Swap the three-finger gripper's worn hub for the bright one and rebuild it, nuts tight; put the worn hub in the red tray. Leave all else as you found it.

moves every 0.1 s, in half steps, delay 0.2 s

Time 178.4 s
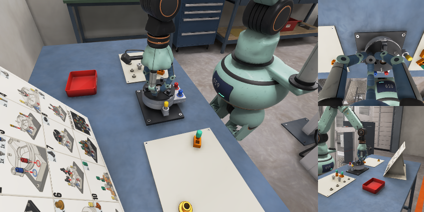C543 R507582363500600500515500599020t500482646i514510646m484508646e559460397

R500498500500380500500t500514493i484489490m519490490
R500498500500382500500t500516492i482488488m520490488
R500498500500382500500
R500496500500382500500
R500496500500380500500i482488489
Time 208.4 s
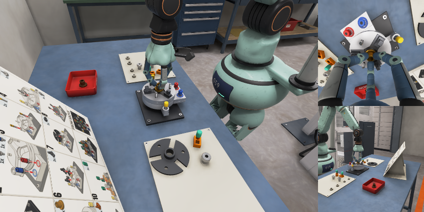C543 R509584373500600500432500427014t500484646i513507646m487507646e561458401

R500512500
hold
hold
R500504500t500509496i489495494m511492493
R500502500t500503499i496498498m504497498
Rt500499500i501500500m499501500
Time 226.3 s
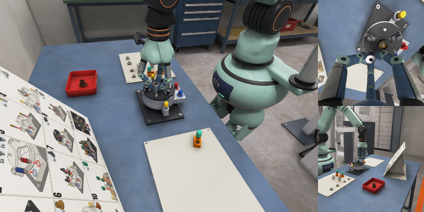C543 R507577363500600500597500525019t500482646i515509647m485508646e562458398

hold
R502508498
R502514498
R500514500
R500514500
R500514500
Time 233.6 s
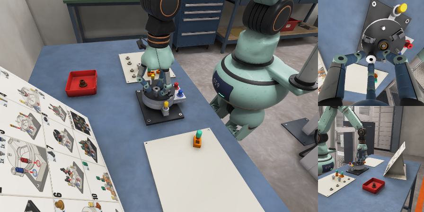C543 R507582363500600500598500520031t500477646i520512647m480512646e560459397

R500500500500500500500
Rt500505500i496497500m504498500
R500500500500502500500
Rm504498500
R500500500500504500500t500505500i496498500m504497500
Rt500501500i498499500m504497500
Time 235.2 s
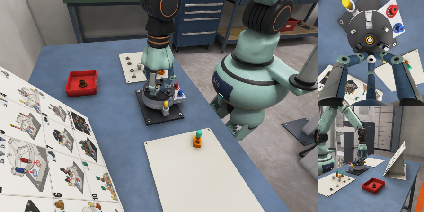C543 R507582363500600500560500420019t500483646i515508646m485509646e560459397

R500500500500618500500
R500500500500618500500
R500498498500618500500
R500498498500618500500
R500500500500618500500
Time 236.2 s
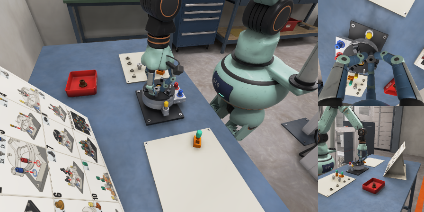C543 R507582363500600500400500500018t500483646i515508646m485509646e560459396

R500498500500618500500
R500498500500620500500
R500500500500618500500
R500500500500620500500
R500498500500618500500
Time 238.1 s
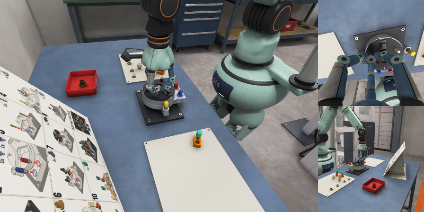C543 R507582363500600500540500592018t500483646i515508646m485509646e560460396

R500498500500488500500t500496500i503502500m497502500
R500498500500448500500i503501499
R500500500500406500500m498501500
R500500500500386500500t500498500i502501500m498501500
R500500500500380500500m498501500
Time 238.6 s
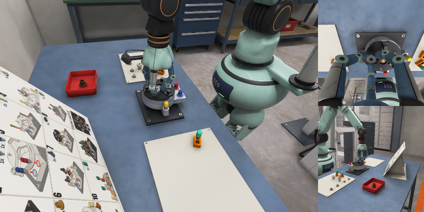C543 R507582363500600500514500599026t500479646i518510646m482511646e560459397

R500500500500382500500t500498501i501501501
R500500500500384500500i501501501
R500500500500384498500
R500500500500382498500
R500502500500382500500
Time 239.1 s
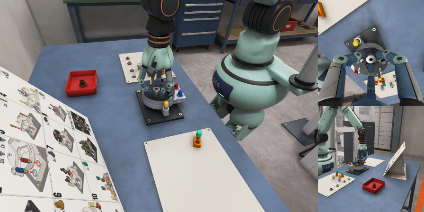C543 R507582363499600500417499556031t500476647i520511647m480512646e560459397

R500500500500384500500
R500500500500380500500
R500500500500382500500
R500500500500380500500
R500500500500380500500
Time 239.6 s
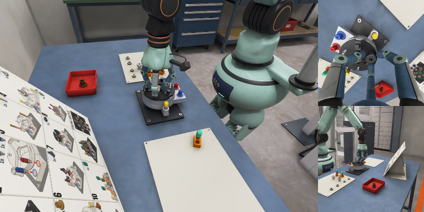C543 R507582363500600500413500451031t500476647i521512647m480512646e560459397

R500500500500380500500
R500500500500384500500
R500500500502382500500
R500500500502382500500
R500500500500382500500
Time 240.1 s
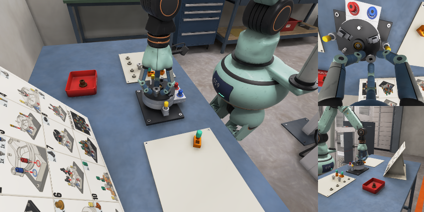C543 R507582363500600500506500400031t500476647i521512647m480512646e560459397

R500500500500384500500
R500500500500382500500
R500500500500382500500
R500500500500382500500
R500500500500392500500
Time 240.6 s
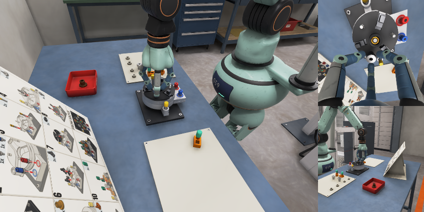C543 R507582363500600500593500462031t500476647i521512647m480512646e560459397

R500500500500432500500
hold
hold
hold
Rt500506500i495498500m503498501
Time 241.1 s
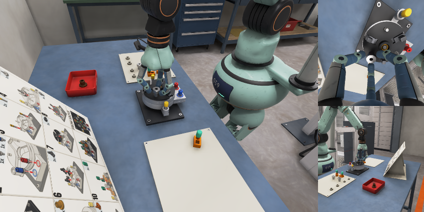C543 R507582363500600500597500525031t500476647i521512647m480512646e560459397

R500500500500502500500
R500500500500504500500t500506500i495497500m504498501
Rt500506500i495497500m505497500
R500500500500504500500t500501499i500499499m505497499
R500500500500512500500t500503499i498498499m502498499
R500500500500550500500t500508496i490494495m509494495
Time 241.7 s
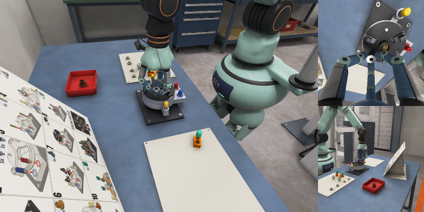C543 R507582363500600500597500523022t500482648i517510648m484510648e560459397

R500500500500594500500t500514494i483491492m515491492
R500500500500614500500t500514493i482491491m516490491
R500500500500616500500t500515493i481490490m517489490
R500500500500620500500t500517492i479489488m518488489
R500500500500618500500t500517491i478489487m519488488
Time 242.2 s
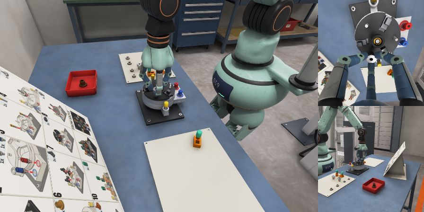C543 R507582363500600500589500454019t500483647i516508647m486509647e560459397

R500500500500618500500
R500500498500616500500
R500500498500620500500
R500498498500618500500
R500498498500616500500
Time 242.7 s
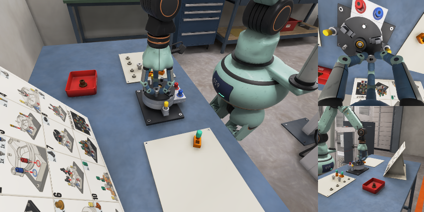C543 R507582363500600500498500400018t500483647i516508647m486509646e560459397

R500500498500618500500
R500500498500620500500
R498498498498618500500
R498500498500618502500
R498500500500620502500
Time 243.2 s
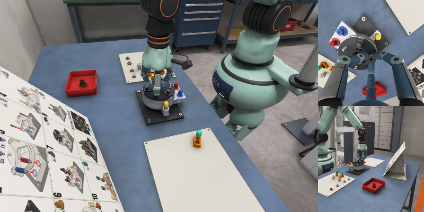C543 R507582363500600500410500457018t500483647i515509646m485509647e559460396

R498498500500620500500
R498500500500618500500
R498500500500620500500
R498498500500618502500
R498500500500620502500
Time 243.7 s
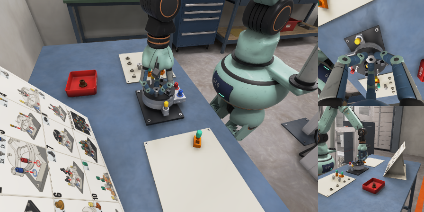C543 R507582363500600500422500562018t500483647i515508646m485509647e559460396

R498500500500616500500
R498500500500618500500m519487488
R500500500500610500500
R500498500500568502500
R500498500500524500500
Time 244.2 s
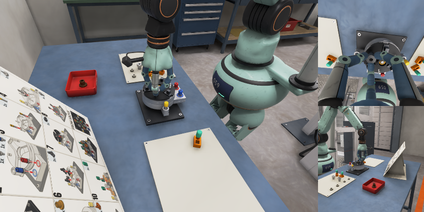C543 R507582363500600500521500598018t500484646i515509646m485509647e559460396

R500500500500504500500t500514493i482491490m517489490
Rt500512495i485492492m514491492
hold
Rt500509496i488494494m511493494
R500500500500498500500t500503498i496498498m504497498
Rt500499500i501501500m499500500
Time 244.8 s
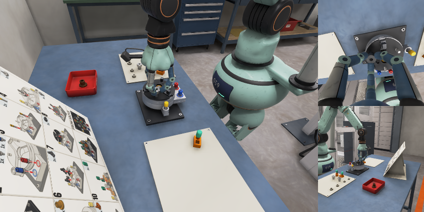C543 R507582363500600500540500592019t500483647i515509647m485509647e559460397

R500500500500496500500t500497500i503501500m498501500
R500500500500488500500t500495500i504502500m496502500
R500500500500450500500t500494500i505503500m495503500
R500500500500406500500i503502500
R500500500500386500500t500498500m498501500
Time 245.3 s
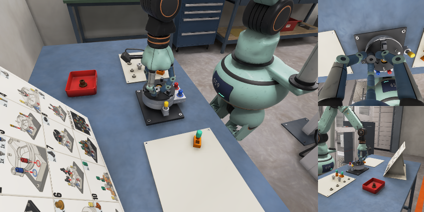C543 R507582363500600500531500595026t500479647i518511647m482510647e560459397

R500500500500380500500
R500500500500382500500
R500500500500380500500
R500500500500382500500
R500500500500382500500
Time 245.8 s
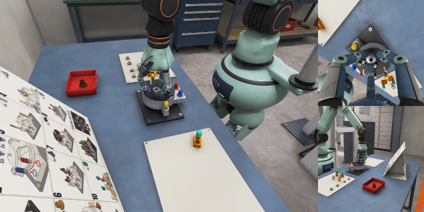C543 R507582363500600500432500573033t500476647i521512647m479512647e560459397

R500500500500382500500
R500500500500382500500
R500500500500382500500
R500500500502380500500
R500500500502382500500
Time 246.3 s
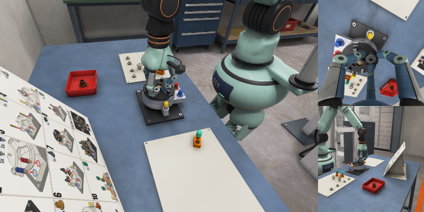C543 R507582363500600500404499471033t500476647i521512647m479512647e560459397

R500500500500382500500
R500500500500382500500
R500500500500382500500
R500500500500382500500
R500500500502380500500
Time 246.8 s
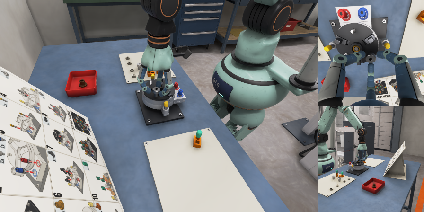C543 R507582363499600500483500401033t500476647i521512647m479512647e560459397

R500500500502382500500
R500500500500380500500
R500500500500380500500
R500500500500380500500
R500500500500382500500
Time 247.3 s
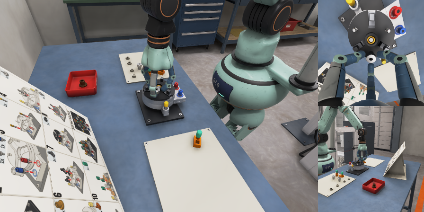C543 R507582363500600500582500442033t500476647i521512647m479512647e560459397

R500500500500390500500
R500500500500432500500
hold
hold
hold
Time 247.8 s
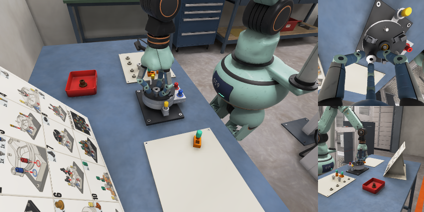C543 R507582363500600500597500525033t500476647i521512647m479512647e559460397

Rt500506500i495497500m505497500
R500500500500502500500
R500500500500504500500t500506500m505497500
R500500500500504500500t500506500i495497500m506497500
R500500500500504500500t500501500i499499500m506497500
R500500500500512500500t500504498i495497498m505498498
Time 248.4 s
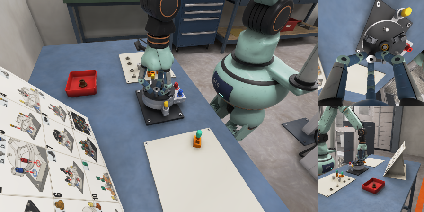C543 R507582363500600500597500523023t500481647i517510647m483509647e559460397

R500500500500550500500t500510495i487492493m512493493
R500500502500594500500t500513493i484491490m515491490
R500500502500616500500t500513493i483491490m515490490
R500500500500618500500t500514493i481491489m516489489
R500500500500616500500t500515492i480490488m518488488
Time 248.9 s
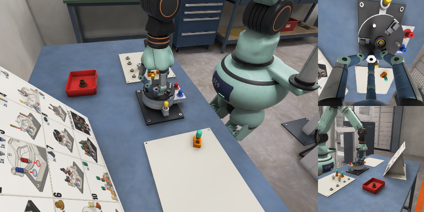C543 R507582363500600500597500474019t500483646i516509647m486509647e559460397

R500498500500618500500t500516492i479490488m519487488
R500498500500620500500
R500498500500618500500
R500498500500618500500
R500498498500616500500
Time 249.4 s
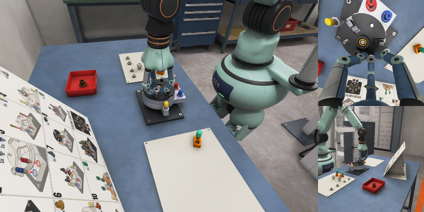C543 R507582363500600500519500402018t500483646i516509646m486509646e559460397

R500498498500618500500
R500498498500618500500
R500498498498618500500
R500498498498620500500
R500498500500618500500
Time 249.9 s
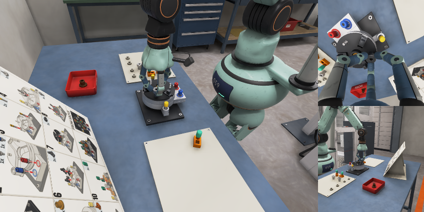C543 R507582363500600500421500438018t500483646i515509646m485508646e559460396

R500498498500620500500
R498498498500618500500
R498498500500618500500
R498498500500618502500
R498498500500618502500
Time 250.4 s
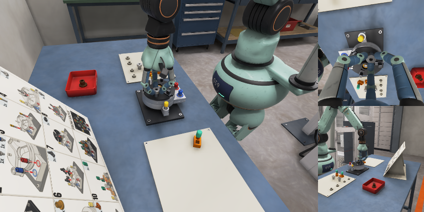C543 R507582363500600500410500544018t500483646i515509646m485508647e559460396

R500498500500620500500
R498500500500620500500
R498500500500620500500
R500498500500610500500
R500498500500568500500
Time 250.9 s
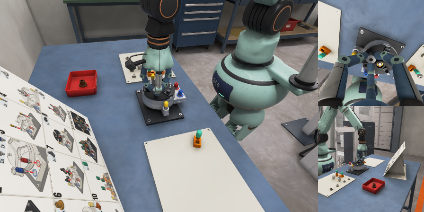C543 R507583363500600500499500600018t500483646i515509646m485508647e559460396

R500498500500526500500
Rt500514494i483491491m517489490
Rt500511495i486493493m514490492
Rt500508497i489495495m511493494
R500500500500498500500t500503498i496498498m504497498
Rt500499500i501500500m499500500
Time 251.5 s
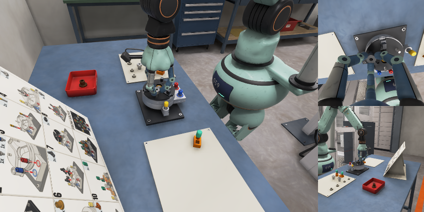C543 R507582363500600500540500591019t500483646i515509647m485508647e559460396

R500500500500496500500t500497500i502501500m498501500
R500500500500488500500t500495500i504502500m496502500
R500500500500448500500t500494499i505503499m495503499
R500500500500406500500t500496500i504502500
R500500500500384500500i502501500m498502500
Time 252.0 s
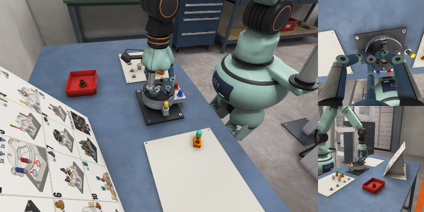C543 R507582363500600500532500595026t500479647i518511647m482510647e559460396

R500500500500382500500
R500500500500382500500
R500500500500380500500
R500500500500382500500
R500500500500384500500
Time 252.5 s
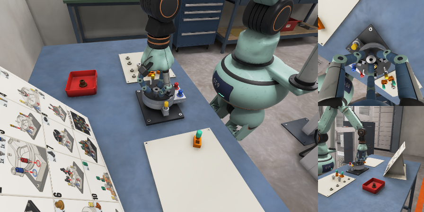C543 R507582363500600500431500572033t500476647i521512647m479512647e559460396

R500500500500382500500
R500500500500382500500
R500500500500382500500
R500500500500380500500
R500500500500380500500
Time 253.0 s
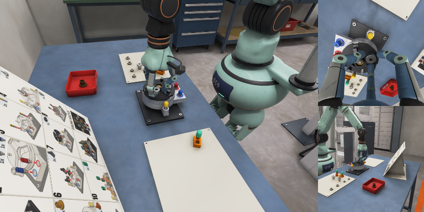C543 R507582363500600500404500471033t500476647i521512647m479512647e559460396

R500500500500382500500
R500500500500384500500
R500500500502380500500
R500500500502380500500
R500500500500382500500
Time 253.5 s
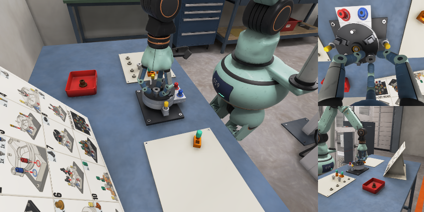C543 R507582363500600500484500401033t500476647i521512647m479512647e559459397

R500500500500380500500
R500500500500382500500
R500500500500382500500
R500500500500382500500
R500500500500382500500
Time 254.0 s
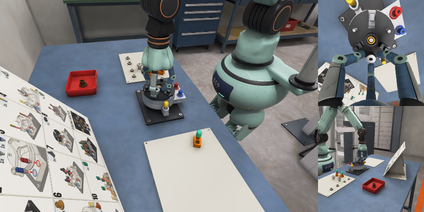C543 R507582363500600500582500443033t500476647i521512647m479512647e559460397

R500500500500392500500
R500500500500432500500
hold
hold
hold
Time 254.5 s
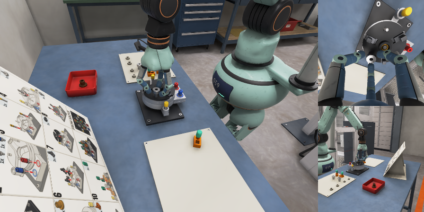C543 R507582363500600500597500525033t500476647i521512647m479512647e559460396

Rt500505500i496497500m505497500
R500500500500502500500
R500500500500504500500t500505500i496497500m505497500
Rt500505500i495498500m505497500
R500500500500504500500t500505500i495498500m505497500
R500500500500512500500t500503499i496498498m504498498
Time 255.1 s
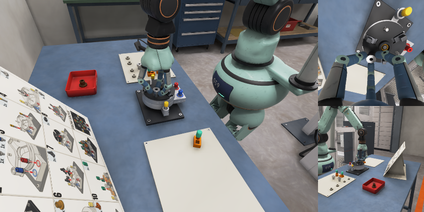C543 R507582363500600500597500523024t500480647i518510647m483510647e559460396

R500500500500552500500t500509495i489493493m512493493
R500500500500594500500t500514492i481489488m519489488
R500500500500614500500t500516492i479489488m520487487
R500498500500616500500i480491488m518487488
R500498500500620500500
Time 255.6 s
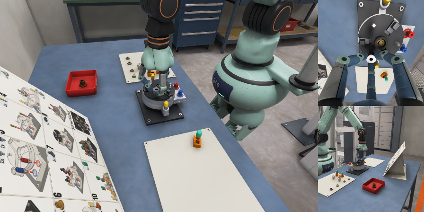C543 R507583363500600500597500475019t500483646i517508646m486509646e559460396

R500498500500618500500
R500498500500618500500i480491489
R500498500500618500500
R500498500500618500500
R500498500500616500500
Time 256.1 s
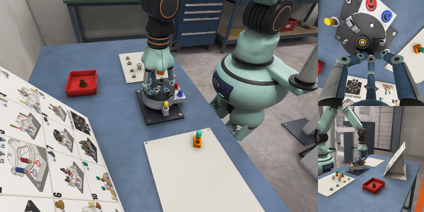C543 R507583363500600500520500402019t500483646i516508646m486509646e559460396

R500498500500618500500
R500498500500620500500
R500498498498618500500
R500498498498618500500
R500498500500620500500
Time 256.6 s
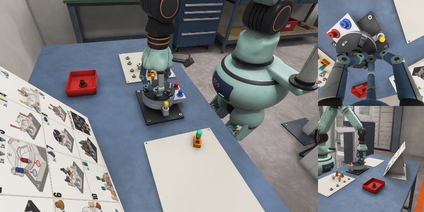C543 R507583363500600500422500438019t500483646i516508646m486509646e559460396

R500498498500620500500
R500498498500620500500
R500498500500620500500
R500498498500618502500
R500498498500620502500
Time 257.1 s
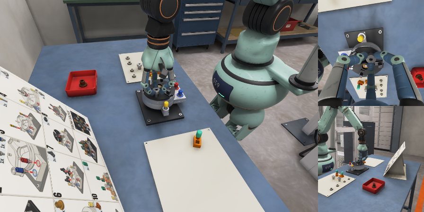C543 R507583363500600500410500543019t500483646i515508646m485508646e559460396

R498498500500618500500
R498498500500618500500
R498498500500618502500t500515492i480492489m518486488
R498498500500608502500
R498498500500568500500
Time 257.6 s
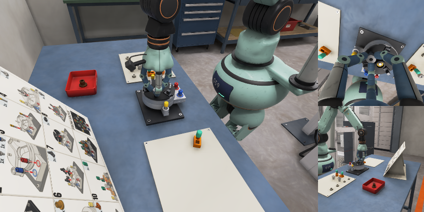C543 R507583363500600500500500600019t500483646i516507646m486510646e559460396

R498498500500526500500i479495489m516483487
hold
Ri477497489m515480488
Rt500511495i483497493m513489492
Rt500504499i494499498m504495498
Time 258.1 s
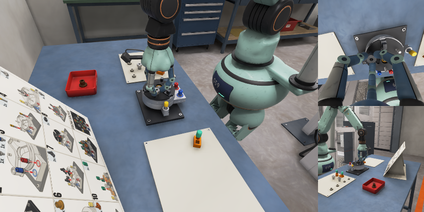C543 R507583363500600500540500592019t500483646i517506646m488512646e559460396

Rt500499500i501500500m499501500
Rt500497500i503501500m497501500
R500498502t500495499i504503499m496502499
Rt500493500i504505500m493500500
Rt500495500m493499500
Rt500497501i501503501
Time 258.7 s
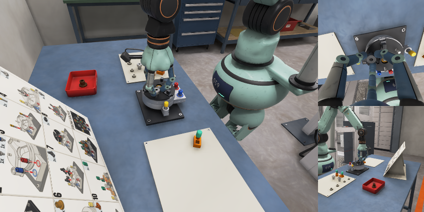C543 R507582363500600500540500592025t500480646i519507646m485514646e559460396

Ri500502500m498499500
hold
R500496500500498500500i500501500
R500486500500490500500
R500474502500478500500
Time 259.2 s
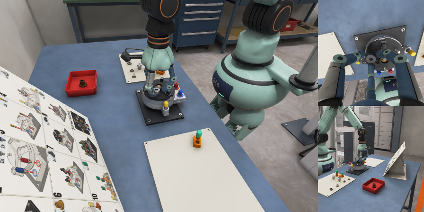C543 R507582363500600500540500592034t500475647i522512646m478513647e559460396

R500462514500446500500
R498456534500416500500
R494472568500404500500
R493494598500400498500
R493510612500400498500
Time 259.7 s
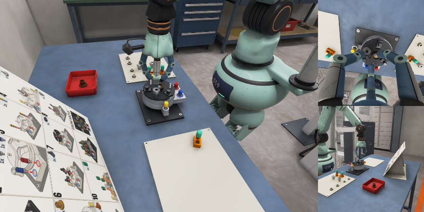C543 R506574368499600500493500600034t500475647i522512646m478513647e564456400

R492516614500400500500
R492518614502400502500
R492518616502400500500
R492518616502400500500
R492520616502400500500
